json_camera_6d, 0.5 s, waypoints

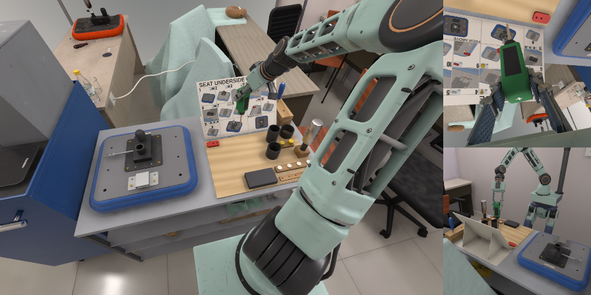R 88 -223 785, -36 17 92, -76 51 -40, 41. Base. Camera 774, 0 -62 -78
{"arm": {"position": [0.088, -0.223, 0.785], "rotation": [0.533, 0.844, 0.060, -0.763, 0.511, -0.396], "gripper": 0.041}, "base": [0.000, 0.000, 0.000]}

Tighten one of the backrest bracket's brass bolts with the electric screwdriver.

{"arm": {"position": [-0.076, -0.139, 0.715], "rotation": [0.773, 0.569, 0.280, -0.335, 0.742, -0.581], "gripper": 0.032}, "base": [0.000, 0.000, 0.000]}
